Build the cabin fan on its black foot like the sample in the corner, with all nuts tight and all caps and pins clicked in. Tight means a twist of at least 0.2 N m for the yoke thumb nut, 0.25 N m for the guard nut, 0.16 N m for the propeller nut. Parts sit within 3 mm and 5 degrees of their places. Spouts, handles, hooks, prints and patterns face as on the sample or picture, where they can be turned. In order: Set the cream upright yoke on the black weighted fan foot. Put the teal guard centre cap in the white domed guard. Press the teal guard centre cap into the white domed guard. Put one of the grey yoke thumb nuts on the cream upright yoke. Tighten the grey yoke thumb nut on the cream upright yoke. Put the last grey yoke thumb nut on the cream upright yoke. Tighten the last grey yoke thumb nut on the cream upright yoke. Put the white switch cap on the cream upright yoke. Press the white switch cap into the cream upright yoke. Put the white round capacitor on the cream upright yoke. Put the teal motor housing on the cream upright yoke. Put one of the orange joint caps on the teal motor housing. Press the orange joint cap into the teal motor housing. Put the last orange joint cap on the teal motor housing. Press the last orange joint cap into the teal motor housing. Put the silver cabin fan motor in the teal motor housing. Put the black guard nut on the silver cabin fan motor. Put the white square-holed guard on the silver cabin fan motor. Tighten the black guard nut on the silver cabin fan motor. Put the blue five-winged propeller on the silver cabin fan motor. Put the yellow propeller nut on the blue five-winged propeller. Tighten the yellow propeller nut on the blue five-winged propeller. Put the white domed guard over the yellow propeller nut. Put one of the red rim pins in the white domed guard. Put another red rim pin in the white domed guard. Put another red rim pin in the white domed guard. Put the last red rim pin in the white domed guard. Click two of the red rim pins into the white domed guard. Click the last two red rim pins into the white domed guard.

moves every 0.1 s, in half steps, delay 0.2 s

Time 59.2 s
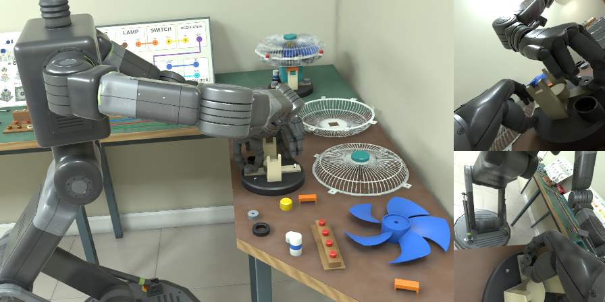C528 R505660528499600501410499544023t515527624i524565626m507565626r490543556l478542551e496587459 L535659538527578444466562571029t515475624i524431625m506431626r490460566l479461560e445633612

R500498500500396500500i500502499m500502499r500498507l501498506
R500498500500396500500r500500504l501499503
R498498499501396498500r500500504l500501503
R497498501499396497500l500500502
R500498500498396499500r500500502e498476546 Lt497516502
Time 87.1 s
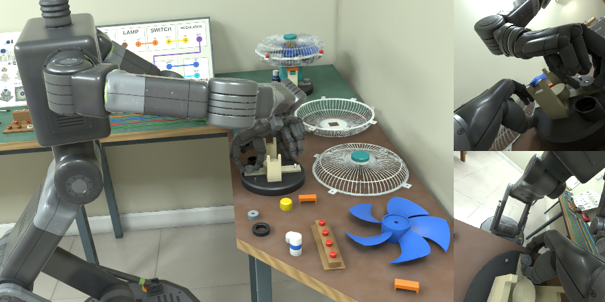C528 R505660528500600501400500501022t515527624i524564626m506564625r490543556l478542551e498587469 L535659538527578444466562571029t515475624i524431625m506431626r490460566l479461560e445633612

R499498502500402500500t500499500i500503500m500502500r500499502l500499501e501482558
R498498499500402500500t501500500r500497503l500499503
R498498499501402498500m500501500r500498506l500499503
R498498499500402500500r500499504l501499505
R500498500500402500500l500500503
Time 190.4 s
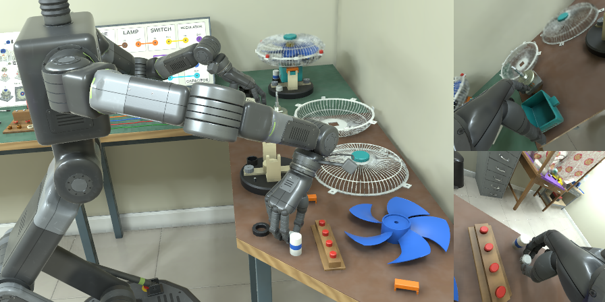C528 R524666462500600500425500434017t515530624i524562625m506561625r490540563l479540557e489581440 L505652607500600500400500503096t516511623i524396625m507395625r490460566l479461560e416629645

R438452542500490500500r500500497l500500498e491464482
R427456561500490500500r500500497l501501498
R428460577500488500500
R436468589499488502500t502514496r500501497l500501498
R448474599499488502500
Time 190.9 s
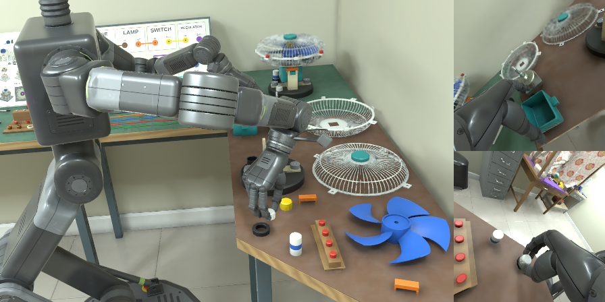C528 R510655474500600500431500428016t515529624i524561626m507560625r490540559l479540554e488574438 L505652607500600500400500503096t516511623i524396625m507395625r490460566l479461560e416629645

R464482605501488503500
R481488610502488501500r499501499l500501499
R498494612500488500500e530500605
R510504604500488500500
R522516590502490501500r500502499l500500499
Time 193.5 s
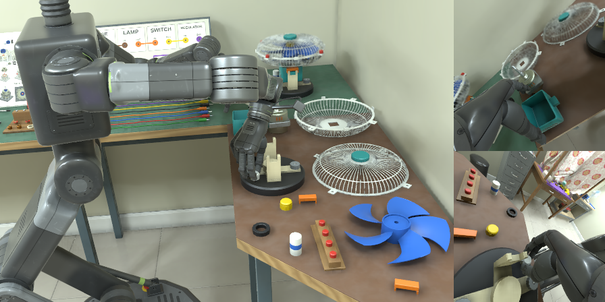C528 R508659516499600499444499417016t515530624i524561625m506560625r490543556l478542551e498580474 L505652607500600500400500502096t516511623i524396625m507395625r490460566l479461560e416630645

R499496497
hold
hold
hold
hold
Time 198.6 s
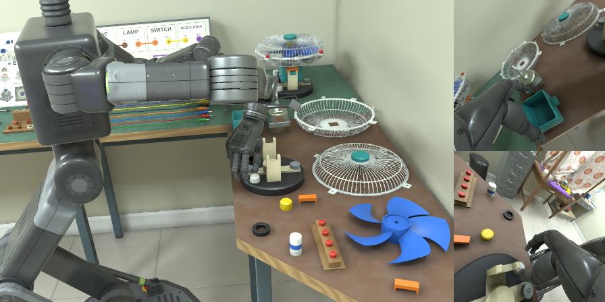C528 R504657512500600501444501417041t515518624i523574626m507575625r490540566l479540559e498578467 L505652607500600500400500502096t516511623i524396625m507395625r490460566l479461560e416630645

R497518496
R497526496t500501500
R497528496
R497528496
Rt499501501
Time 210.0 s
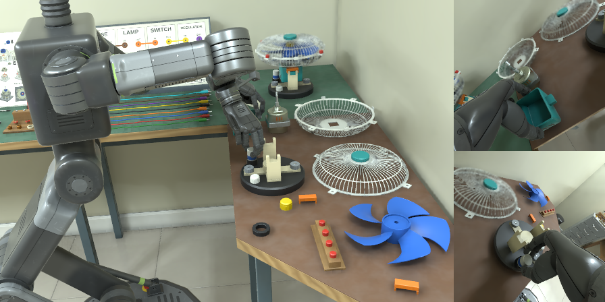C528 R507654540503600502552500415025t514525625i523565626m506565625r490543556l478541551e497571491 L505658606499600500400499502082t515502624i523404627m506406625r490460566l479461560e414632643

R516466476r500498506l500499503 Lt500496500i501500500m500503500l500500499
R516476476r500498505l500500502 Lt500484501i500507502m500508500r500500498l500500498
R511486481r500499504 Lt501473499i499513503m500514499r500500497l501500497
R505494489l501500502 Lt501471498i499513502m500516498r500500497
Rr500500502 Lt500472498m500519498r500500497l501499497
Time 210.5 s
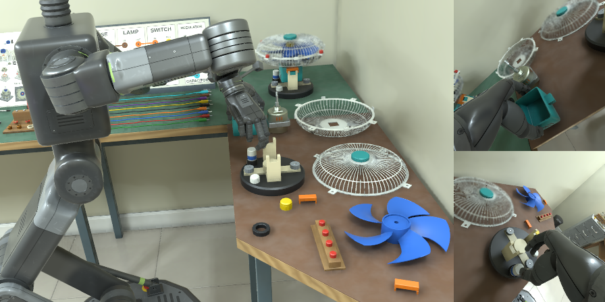C528 R510646536503600503552500415037t515521624i523573626m506573625r490541564l478539556e497566485 L505658606500600500400500502078t516497625i524402627m506407625r490460565l478461559e414632643

Rl501500502 Lr500500497
Lt500472497r500500497l500500498
Lr500499497l500500498
hold
Lr500499497l500499498
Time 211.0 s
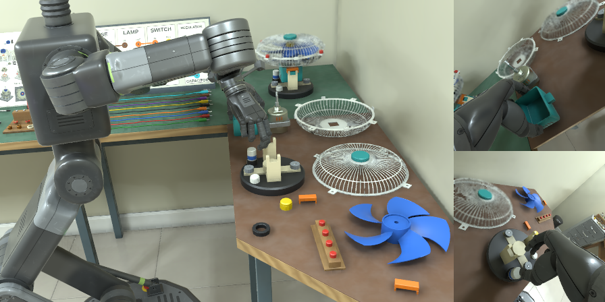C528 R511646535503600502552500415037t515521624i523573626m506573625r490541566l479539559e497566485 L505658606499600500400499502074t516496625i523406627m507407625r490460560l479460555e414632643

L498498495
hold
Lr500499499l500499499
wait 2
Rt500499500i500502500m500499500
Rt500492501i499510501m500491496
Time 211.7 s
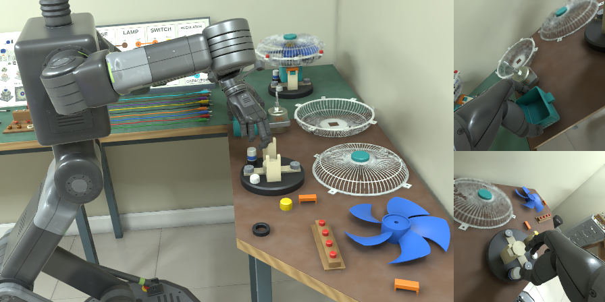C528 R511646535503600502552500415037t515521624i523573626m506573625r490541566l479540559e497566485 L505658606499600500400499502074t516495625i523405627m507407625r490458556l478458551e415632643

Rt500481501i496521501m499478480
Rt500473499i493527498m500473461
Rt500476498i494521497m501482458
Ri496511497
Rm501498491 Lt499472497i500507501r499499499l500500499
Rm500500497
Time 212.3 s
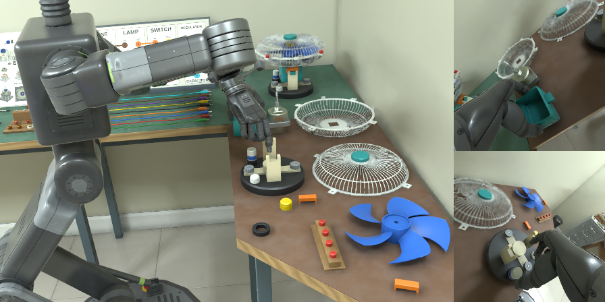C528 R511646535503600502552500415068t515491624i517604624m506543581r490541566l479540559e497566485 L505658606499600500400499502074t516495625i523405627m507407625r490458556l478458551e415632643

hold
Rm500501498
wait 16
Lt501472498i500506501m499520498
R499496497500498500500
R499488497500494500500
R501478494500488500500
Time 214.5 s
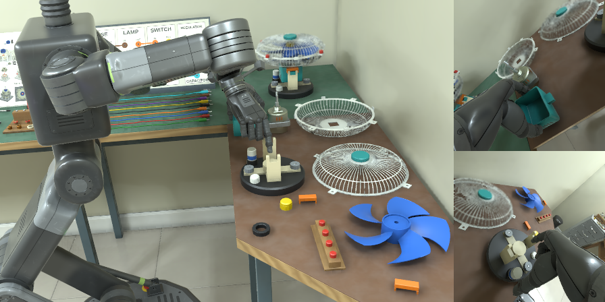C528 R511646535503600502552500415071t515488623i516605624m506544574r490541566l479540559e497566485 L505658606499600500400499502074t515496625i524405627m506407625r489457556l478458551e415632643

R502466486500480500500
R503456475500472500500
R506452465500466500500
R510454456498464499500 L499492497
R511456450498462499500 L499482497
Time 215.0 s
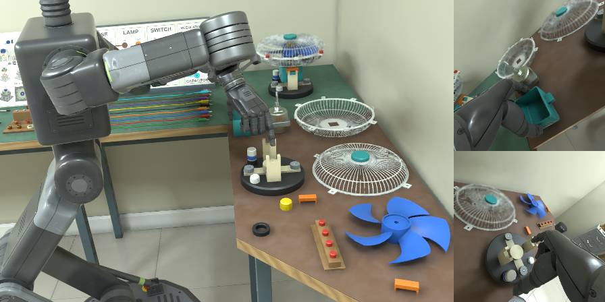C528 R512638532503600503566500425071t515488623i516605624m506544574r490541566l479540559e496559476 L505658606499600500400499502074t515496625i524405627m506407625r489457556l478458551e415632643

R512460446500462500500 L502466487
R511464443500462500500 L505450467
R512468442498464499500 L512440442
R513472440497464501500 L515438421501498498500
R513474440499462502500 L519442409
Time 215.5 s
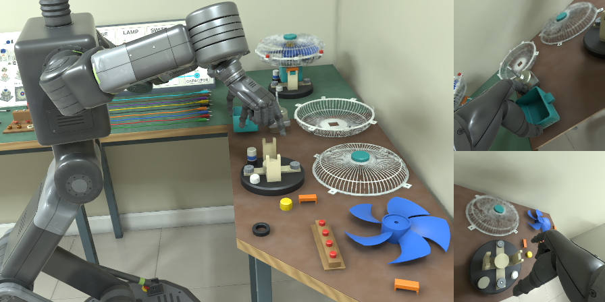C528 R514628519502600503588499452071t515488623i516605624m506544574r490541566l479540559e490552453 L505651602500600500400500502074t515496625i524405627m506407625r489457556l478458551e421631641

R513474440500462500500 L519444405500498500500
R513476440498462499500e447508406 L518448402
R513478440498462499500e441512410 L518452400
R513478440500462500500 L520456401500498500500
R513480440500462500500 L518460400e569468433
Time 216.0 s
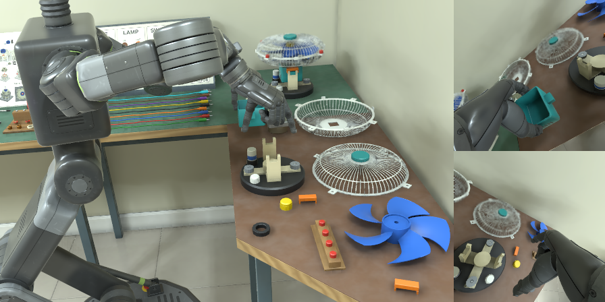C528 R518622503501600502599499484071t515488623i516605624m506544574r490541566l479540559e476554428 L510637577500600500400500501074t515496625i524405627m506407625r489457556l478458551e441628625

R513482440498462499500 L519464399500498500500e569446448
R513482440498462499500 L519468399e568428459
R513484440498462499500 L519472399e564420457
R513488440498462499500 L518478398498498499500e559420450
R512492442498462499500 L518490400e548432441
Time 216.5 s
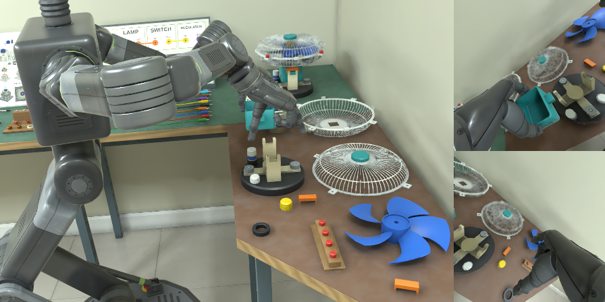C528 R522618487500600502598499518071t515488623i516605624m506544574r490541566l479540559e459564410 L515628550499600501400499499074t515496625i524405627m506407625r489457556l478458551e459614610

R510496447497466501500 L517508413500498500500e534450443
R507498457498472499500 L512528433e521464455
R504504473498480499500 L506550463e510478483
R501506489500488500500 L502556487e504488502
R498504499 L497546501e501494507
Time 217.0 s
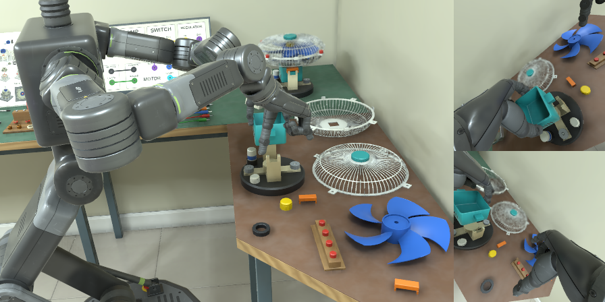C528 R525617472500600501589499546071t515488623i516605624m506544574r490541566l479540559e449571404 L519631527499600502400499498074t515496625i524405627m506407625r489457556l478458551e466601599

L497532501e500496504
Lt505472498
hold
hold
L495514497t507471498
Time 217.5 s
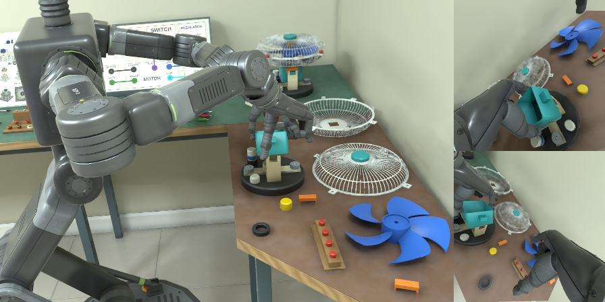C528 R524618472500600501587500549071t515488623i516605624m506544574r490541566l479540559e449572404 L520638527500600501400500497075t511496624i523405627m506407625r489457556l478458551e467599600

R502498501
hold
Lt508471498
hold
hold
hold
Lt509471498
hold
hold
hold
Lt510471498i499507502m499520498
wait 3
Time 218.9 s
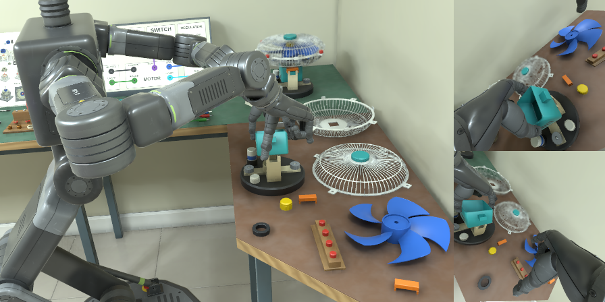C528 R525618471500600501587500549071t515488623i516605624m506544574r490541566l479540559e449572403 L520638527500600501400500498076t513496625i523403627m505407625r489457556l478458551e467599600

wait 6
Lt511471498i500511502m500519498
hold
hold
L496512494
L496512494504500502500e502496492
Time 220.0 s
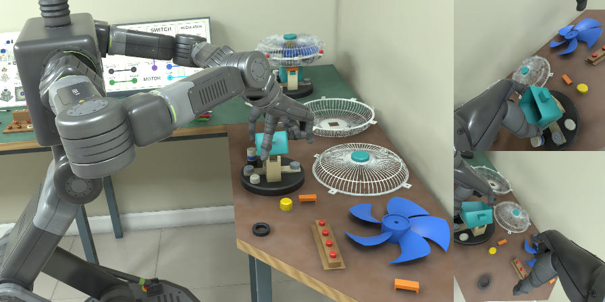C528 R525618472500600501587500549071t515488623i516605624m506544574r490541566l479540559e449572403 L519638528500600501400500498076t515497625i521404627m505408626r489457556l478458551e467599601

L496514494505500503500t508470497i501508501e504490491
L496516494505500504500e505490489
L496518494503500504500e504494491
L495518496504500502500e502498492
L495520496
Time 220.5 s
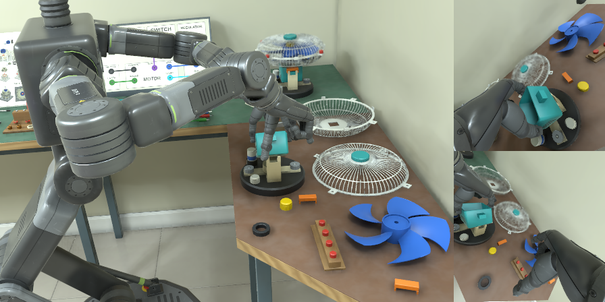C528 R525618471500600501587500549071t515488623i516605624m506544574r490541566l479540559e449572403 L520640528497600503400497497075t515497624i521405627m505408625r489457556l478458551e468597600

L500498500498500499500t501470498i502508502m501516498
hold
hold
L497500501t502469498i500511502
hold
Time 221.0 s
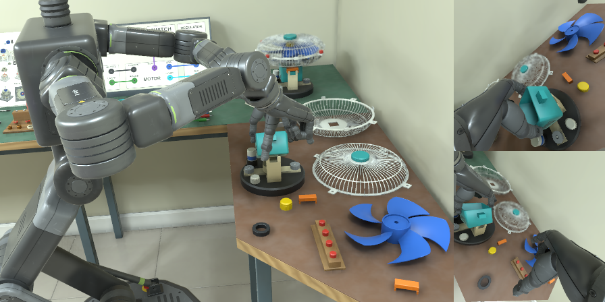C528 R525618471500600501587500549071t515488623i516605624m506544574r490541566l479540559e448572403 L520640528497600503400498497077t514498624i523404627m506409625r489457556l478458551e468596600

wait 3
Lt504468498i499511502m499514499
L497502501
L497504501
L497506501
hold
L496506503
hold
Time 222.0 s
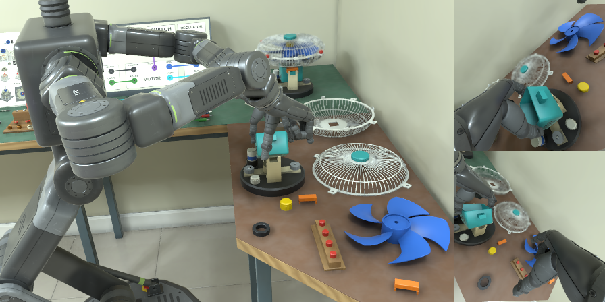C528 R525618471500600501587500549071t515488623i516605624m506544574r490541566l479540559e449572404 L520640528498600503400498497077t515498624i522403627m506409625r489457556l478458551e467596600

hold
L496506503502500501500
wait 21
L496510500502500501500
L496512500503500504500e504492491
L495516497e504488491
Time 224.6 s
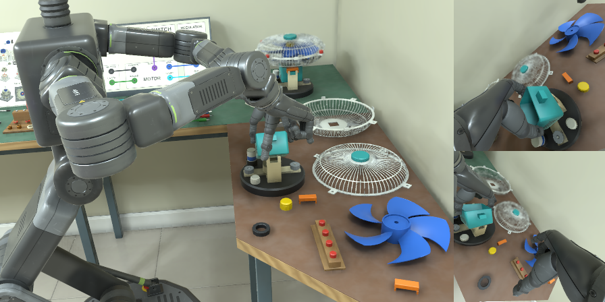C528 R525618471500600501587500549071t515488623i516605624m506544574r490541566l479540559e449572404 L520640528498600503400498497077t516499624i522403627m506410626r489457556l478458551e468596600

L497498501500500500500e500506496
hold
hold
hold
hold
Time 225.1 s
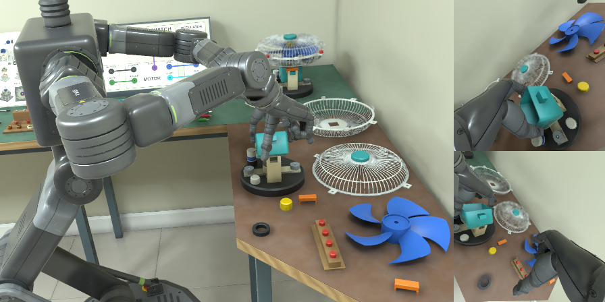C528 R525618471500600501587500549071t515488623i516605624m506544574r490541566l479540559e449572404 L520640527497600503400497497077t516498625i522403627m506410626r489457556l478458551e468596600

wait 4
L497500501502502501500
L499502502e503490495
L498502504502500501500e504484497
L497502505e504486497
L496502505e502490501
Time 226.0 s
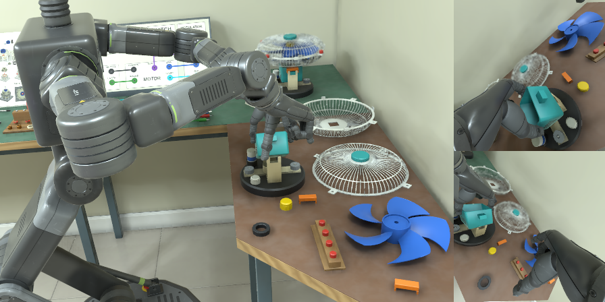C528 R525618471500600501587500549071t515488623i516605624m506544574r490541566l479540559e449572404 L520640527497600504400497497077t517499625i522403627m506410626r489457556l478458551e468594599

L494502504
L493502501
L496502498
L498502499
L499502502t501468498i500512502m500513498
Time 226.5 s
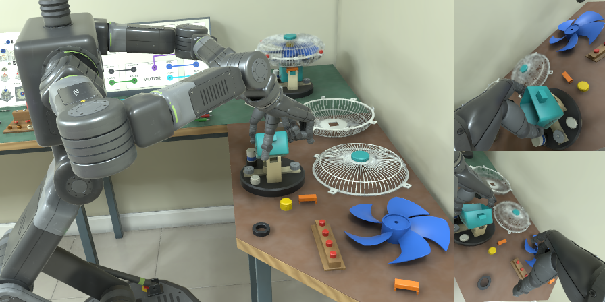C528 R525618471500600501587500549071t515488623i516605624m506544574r490541566l479540559e449572404 L520640527497600504400497497077t516499625i522403627m506410626r489457556l478458551e468593600

L499504502
L498508504
L496512503
L496518503
L499498502500500500500
Li501509501m500515498
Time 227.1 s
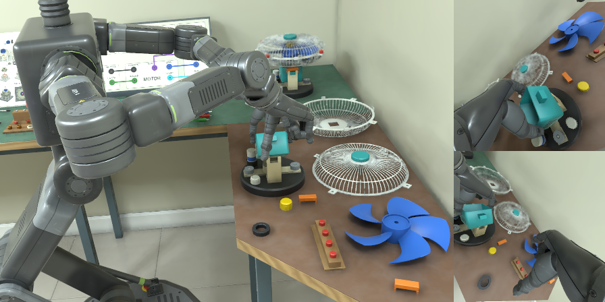C528 R525618471500600501587500549071t515488623i516605624m506544574r490541566l479540559e449572404 L520640527497600504400497497076t516499624i522405627m506410625r489457556l478458551e468593600

L499500502
hold
hold
hold
hold
hold
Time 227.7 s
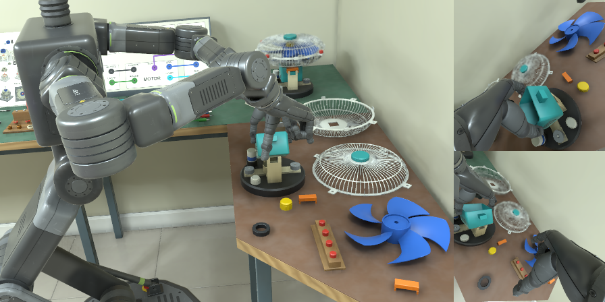C528 R525618471500600501587500549071t515488623i516605624m506544574r490541566l479540559e449572404 L520640527497600504400497497075t516498625i523407627m506409625r489457556l478458551e468593600

hold
L496502503502502501500
L496506503
L496506503
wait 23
L496506503t502470497i499507501
L497508501502498501500
L497512501
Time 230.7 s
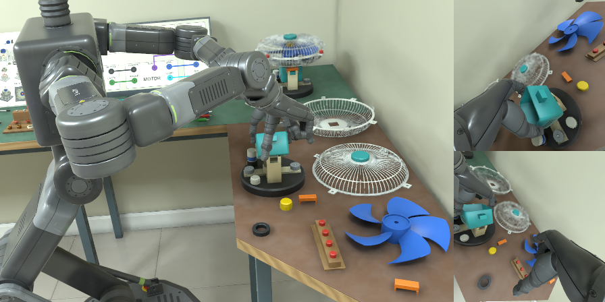C528 R525618471500600501587500549071t515488623i516605624m506544574r490541566l479540559e449572404 L520640527496600504400497497075t516497625i523406627m506409625r489457556l478458551e468593600

L497516501504498502500
L499498502500500500500
hold
L499500502500500500500
hold
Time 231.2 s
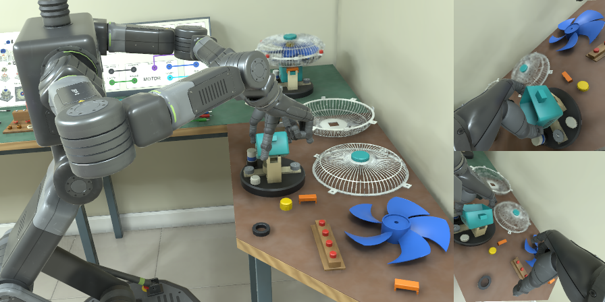C528 R525618471500600501587500549071t515488623i516605624m506544574r490541566l479540559e449572404 L520640527496600505400496497075t516497624i522406627m506409625r489457556l478458551e468593599

hold
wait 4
L496500503502500501500
L498500504
L501502503
L498502504
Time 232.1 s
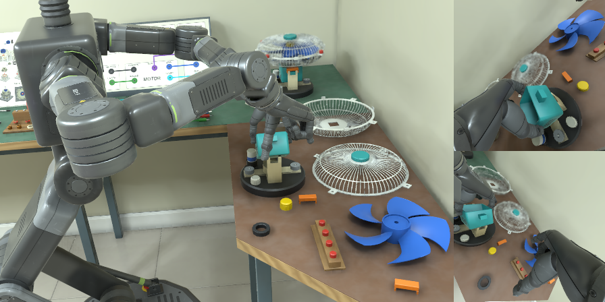C528 R525618471500600501587500549071t515488623i516605624m506544574r490541566l479540559e449572404 L520640527496600505400496497075t517497624i522406627m506408625r489457556l478458551e468593599

L495500506
hold
L495502502t499471498m500517498
L496502500
L497502496
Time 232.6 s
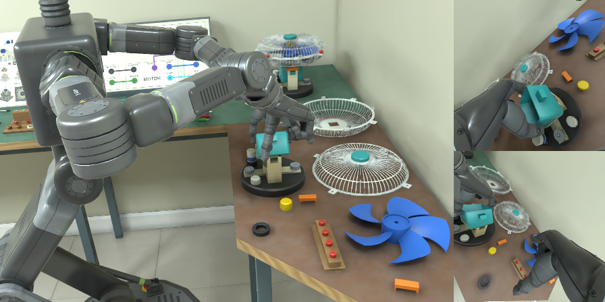C528 R525618471500600501587500549071t515488623i516605624m506544574r490541566l479540559e449572404 L520640527496600505400496496075t518497624i522406627m507408625r489457556l478458551e468593599

L500500500
L501502503
L501506503
L498510504
L496514505
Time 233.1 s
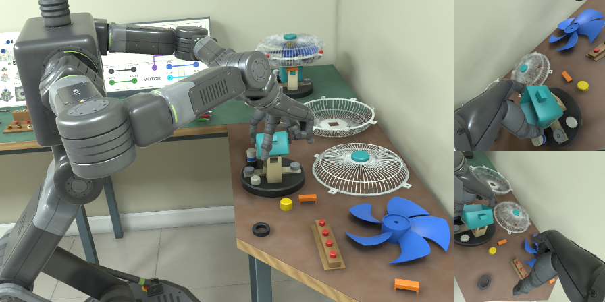C528 R525618471500600501587500549071t515488623i516605624m506544574r490541566l479540559e449572404 L520640527496600505400496496075t516498624i522407627m507409625r489457556l478458551e468593598

L499498502500500500500
L499498502
hold
hold
hold
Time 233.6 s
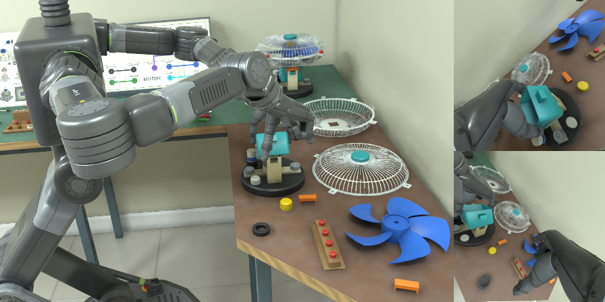C528 R525618471500600501587500549071t515488623i516605624m506544574r490541566l479540559e449572404 L520640527496600505400496496075t516498624i522406627m507409625r489457556l478458551e468593599

hold
hold
hold
hold
L496502505502500501500
L496504505
hold
hold
hold
L498504504
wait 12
Lt501470498i501507502m499517499
hold
hold
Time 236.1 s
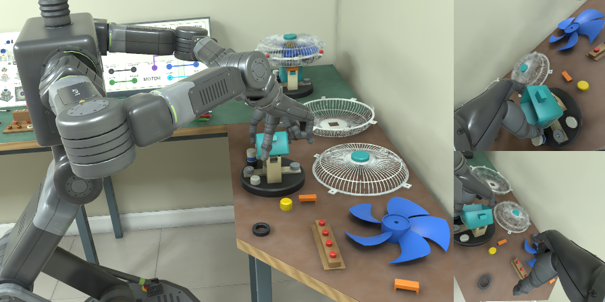C528 R525618471500600501587500549071t515488623i516605624m506544574r490541566l479540559e449572404 L520640527496600505400496496076t516498624i522405627m507409625r489457556l478458551e468593599

Li500513502m499515498
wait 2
Lt502469498i501508501
hold
L497508501
L497510501501500503500
L497516501
L499498502500500500500
hold
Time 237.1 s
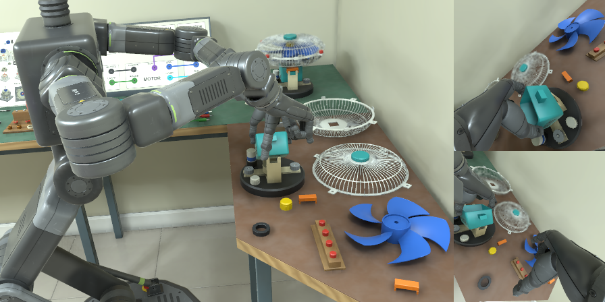C528 R525618471500600501587500549071t515488623i516605624m506544574r490541566l479540559e449572404 L520641527495600505400496496075t516498624i523407627m506409625r489457556l478458551e468594598

hold
hold
hold
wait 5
L501500503501500503500
hold
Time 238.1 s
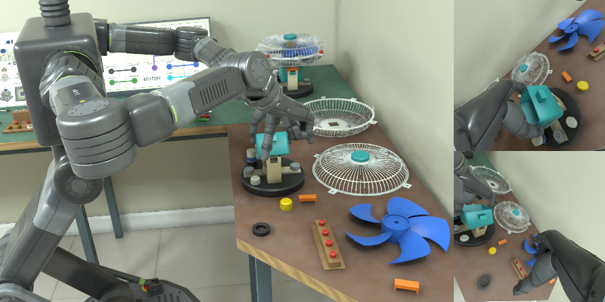C528 R525618471500600501587500549071t515488623i516605624m506544574r490541566l479540559e449572404 L520640527495600505400496496075t517498624i523406627m506409625r489457556l478458551e468594598

L497502505
L495502506
L494502504
L494502499
L496500498
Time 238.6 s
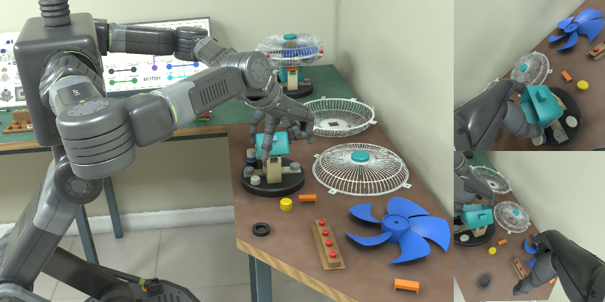C528 R525618471500600501587500549071t515488623i516605624m506544574r490541566l479540559e449572404 L520640527495600505400495496075t517497625i523406627m507409625r489457556l478458551e468594599

L499500497500500500500
L502502501
hold
L501508503
L499512502
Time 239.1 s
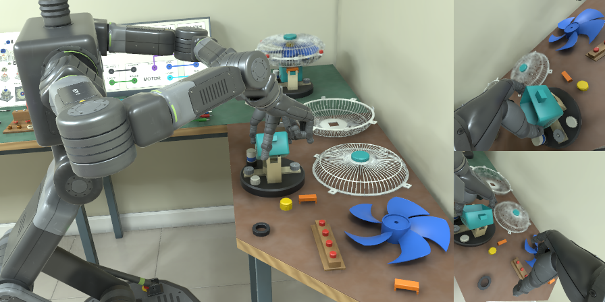C528 R525618471500600501587500549071t515488623i516605624m506544574r490541566l479540559e449572404 L520640527495600505400495496075t517497625i523406627m506409625r489457556l478458551e468594598

L499498502500500500500
L499498502
hold
hold
hold
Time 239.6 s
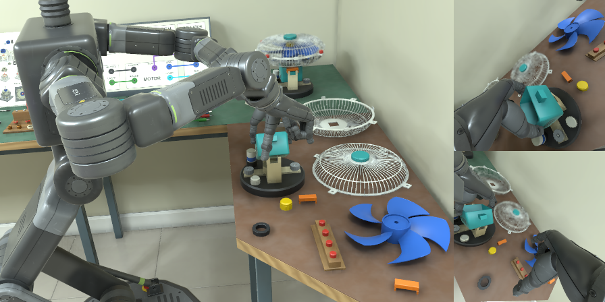C528 R525618471500600501587500549071t515488623i516605624m506544574r490541566l479540559e449572404 L520640527495600505400495496075t517497625i523406627m506409625r489457556l478458551e468594598

hold
hold
hold
Li499507501m499516499
hold
L496502503
L496504503
L496506503
hold
hold
hold
hold
hold
hold
hold
hold
hold
Lt500470498
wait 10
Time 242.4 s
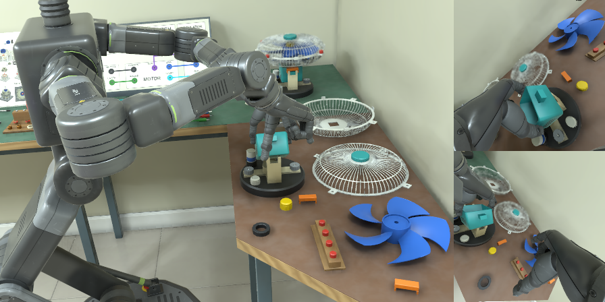C528 R525618471500600501587500549071t515488623i516605624m506544574r490541566l479540559e449572404 L520640527495600505400495496075t517497625i522406627m506409625r489457556l478458551e468594598

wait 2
Lt499471498m500517499
hold
L499508502501498503500
L499510502500498504500
L499514502500500504500
L499518502
L499498502500500500500
hold
Lt501470497i501508501m500516498
